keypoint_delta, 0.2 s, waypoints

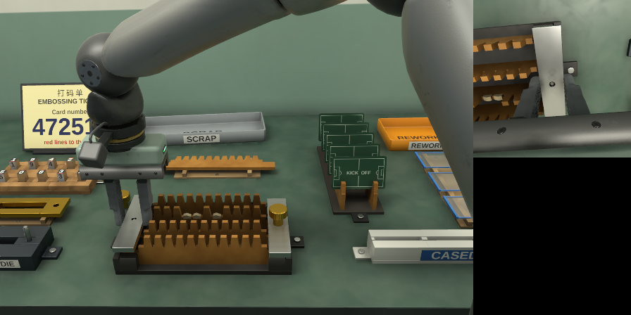R -161 388 566, 0 100 0, -100 0 4, 28. Camera 1239, -1 47 88, 100 3 0

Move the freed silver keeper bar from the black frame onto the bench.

R470469486473500501529500499
